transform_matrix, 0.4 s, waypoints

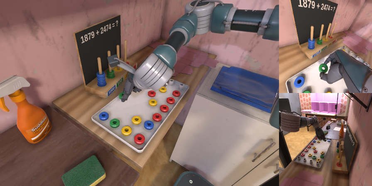R 484 126 75, 29 23 -93, 63 -78 1, 18, tips 15 24 124, 15 69 126, 7 44 66, -10 41 60, -21 40 55. Camera 170 425 457, 48 -59 -65, -74 -67 6
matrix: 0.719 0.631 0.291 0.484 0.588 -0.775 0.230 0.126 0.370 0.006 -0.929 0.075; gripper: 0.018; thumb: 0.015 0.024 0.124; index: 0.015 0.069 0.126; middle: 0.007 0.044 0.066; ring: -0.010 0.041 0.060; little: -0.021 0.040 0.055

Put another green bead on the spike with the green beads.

matrix: 0.747 0.594 0.299 0.553 0.552 -0.805 0.218 0.077 0.370 0.002 -0.929 0.130; gripper: 0.003; thumb: 0.016 0.030 0.123; index: 0.016 0.063 0.125; ring: -0.011 0.041 0.060
